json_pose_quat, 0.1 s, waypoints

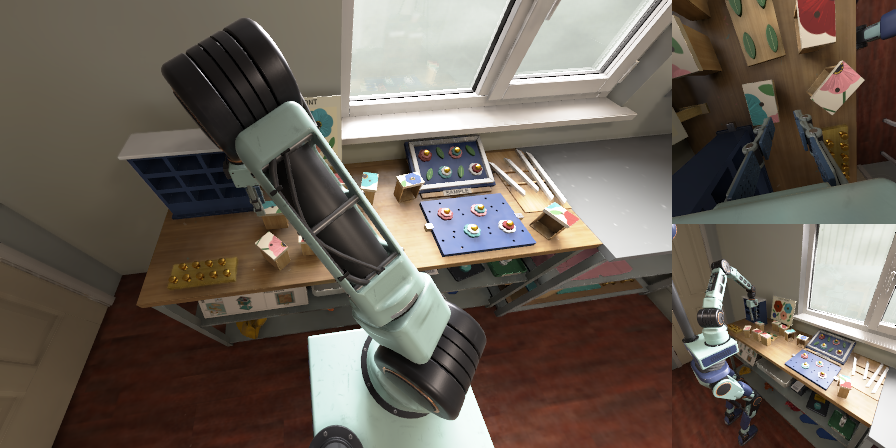R 514 291 162, 0 0 -100, -100 -6 0, 37. Base. Head -8 54. Camera -8 125 740, 58 -8 -81, -14 -99 0
{"arm": {"position": [0.514, 0.291, 0.162], "rotation": [0.000, 0.729, -0.684, 0.001], "gripper": 0.037}, "base": [0.000, 0.000, 0.000], "head": [-0.136, 0.943]}

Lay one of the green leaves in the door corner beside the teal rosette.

{"arm": {"rotation": [0.001, 0.732, -0.682, 0.004]}, "base": [-0.001, -0.033, 0.000], "head": [-0.131, 0.942]}
